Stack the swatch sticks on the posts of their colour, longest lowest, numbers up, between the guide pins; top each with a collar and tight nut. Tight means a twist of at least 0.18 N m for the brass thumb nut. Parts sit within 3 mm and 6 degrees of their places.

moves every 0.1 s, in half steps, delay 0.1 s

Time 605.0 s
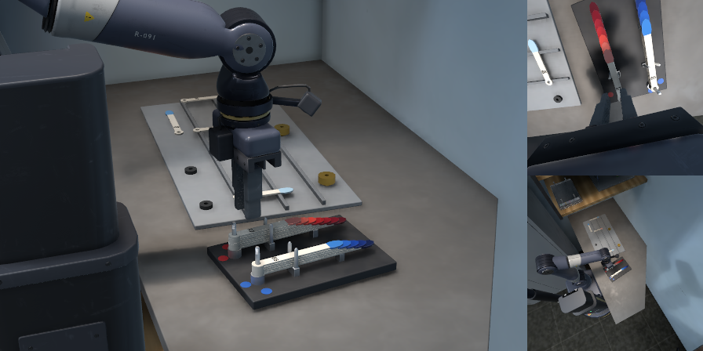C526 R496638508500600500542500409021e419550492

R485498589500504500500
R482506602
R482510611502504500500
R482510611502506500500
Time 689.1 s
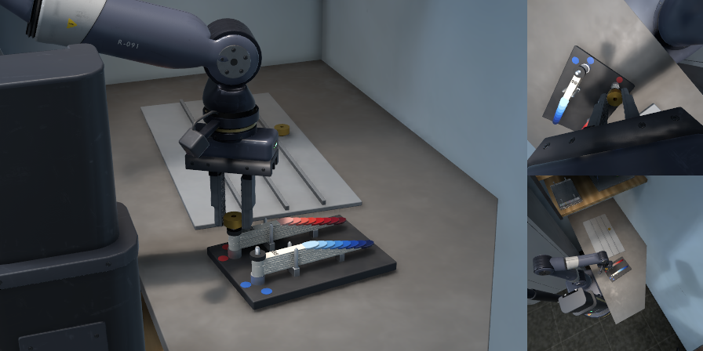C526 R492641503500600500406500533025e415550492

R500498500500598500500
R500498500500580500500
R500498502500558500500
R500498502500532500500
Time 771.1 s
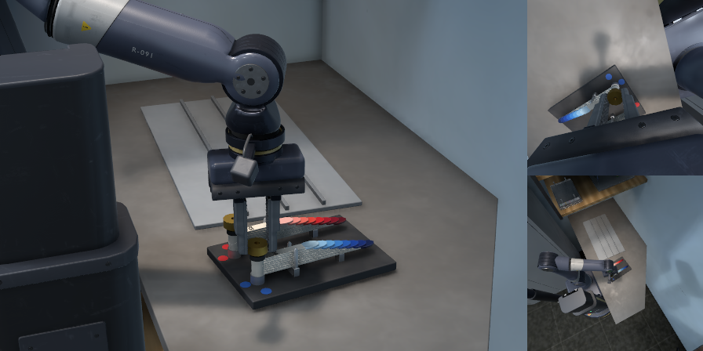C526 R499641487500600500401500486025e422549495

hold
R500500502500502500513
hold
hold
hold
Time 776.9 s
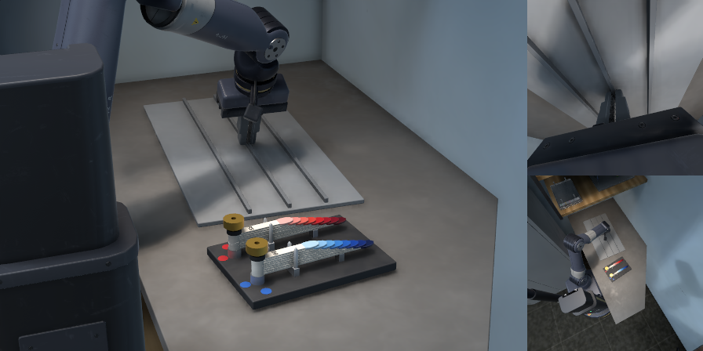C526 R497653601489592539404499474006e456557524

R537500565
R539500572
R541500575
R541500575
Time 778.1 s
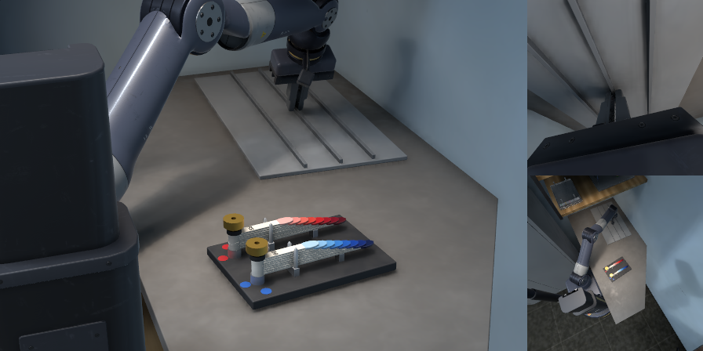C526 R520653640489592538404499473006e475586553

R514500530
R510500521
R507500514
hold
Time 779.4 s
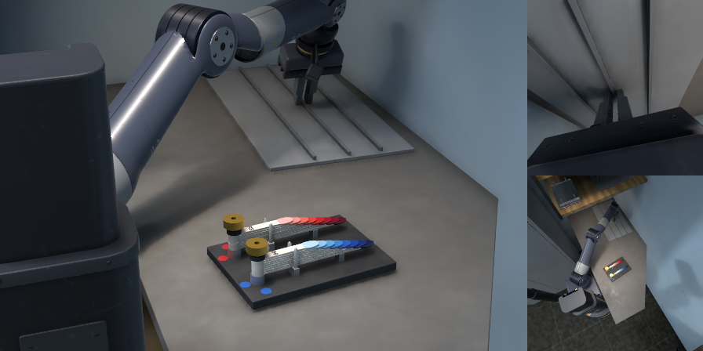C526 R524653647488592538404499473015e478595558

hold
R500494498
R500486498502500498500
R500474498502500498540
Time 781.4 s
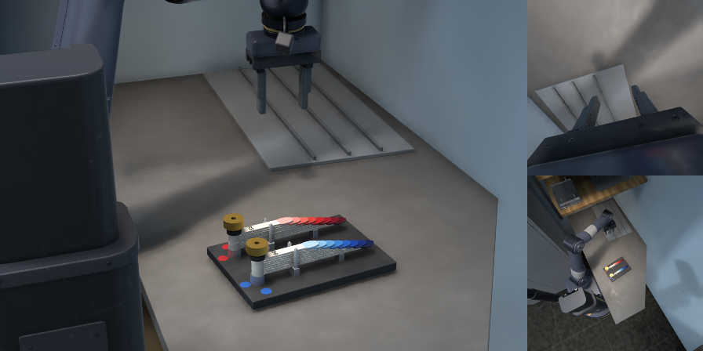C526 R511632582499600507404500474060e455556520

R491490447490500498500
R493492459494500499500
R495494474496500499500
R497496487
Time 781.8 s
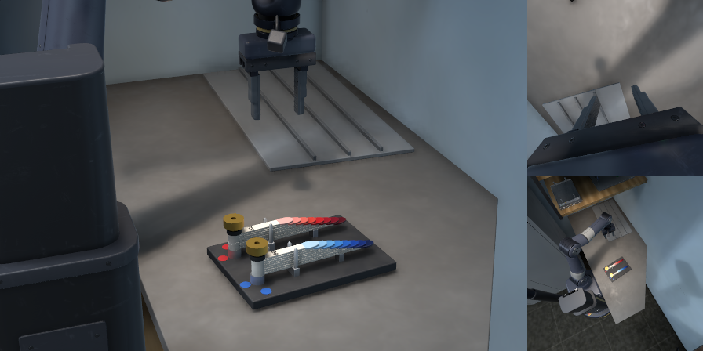C526 R509630572500600501404500474060e450553514

hold
R498500498
hold
hold
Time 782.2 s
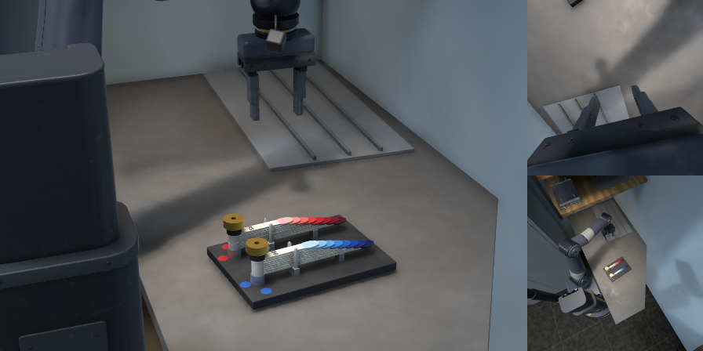C526 R508630571500600500404500474060e450553513

hold
hold
hold
hold
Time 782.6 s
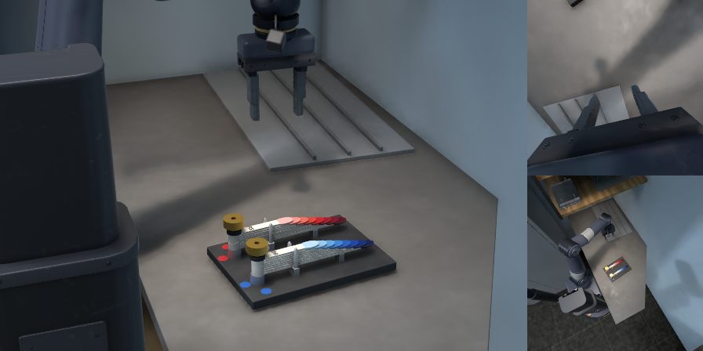C526 R508630571500600500404500474060e450553513

hold
hold
hold
hold
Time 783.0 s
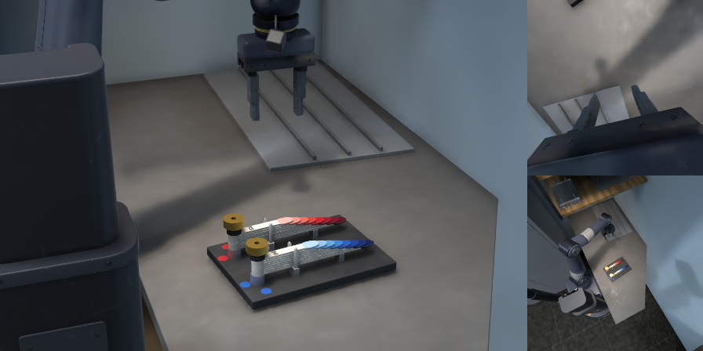C526 R508630571500600500404500474060e450553513

done
